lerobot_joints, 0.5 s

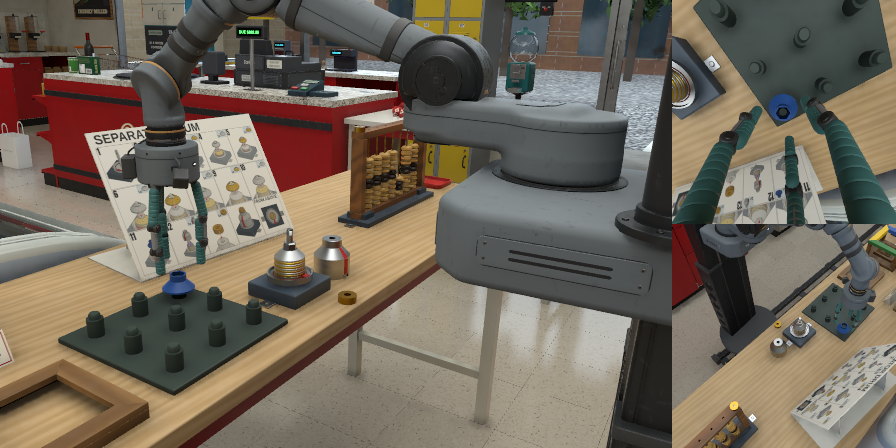R joints 9 -15 59 77 -14 52 -15, 660 20 883, -2 0 -100, -13 99 0, 69. Torso joints 828. Base. Camera -34 749 1263, 44 -84 -31, -88 -47 2
{"j1.pos": 9.3, "j2.pos": -15.0, "j3.pos": 59.1, "j4.pos": 77.1, "j5.pos": -13.7, "j6.pos": 52.0, "j7.pos": -15.4, "grip.pos": 54, "t1.pos": 828.1, "forward.pos": 0.0, "left.pos": 0.0, "turn_left.pos": 0.0}

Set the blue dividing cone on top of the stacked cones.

{"j1.pos": 9.5, "j2.pos": -15.3, "j3.pos": 59.7, "j4.pos": 78.0, "j5.pos": -12.9, "j6.pos": 49.6, "j7.pos": -14.8, "grip.pos": 54, "t1.pos": 828.1, "forward.pos": 0.0, "left.pos": -0.2, "turn_left.pos": 0.0}
